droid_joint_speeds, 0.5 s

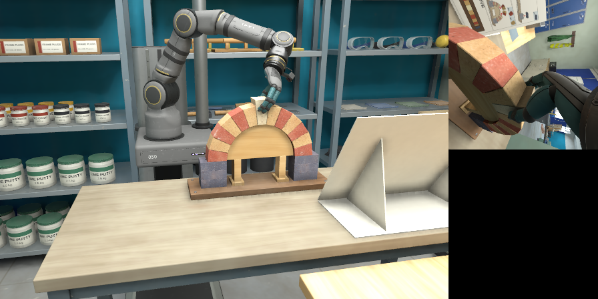R joints -56 21 3 88 -49 81 60, 390 273 242, -1 -55 -84, 100 -1 -1, 44, tips 12 10 105, 17 67 105, 3 67 106. Torso joints 583. Base. Camera 1329 -2 423, -94 17 -30, 18 98 -1

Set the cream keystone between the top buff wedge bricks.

[-0.01, 0.01, 0.01, -0.10, 0.01, 0.07, -0.06, 0.35, 0.001, -0.039, 0.004, 0.000, 0.028, 0.002, 0.000, 0.021, 0.002, 0.000, 0.000, 0.000, 0.000]
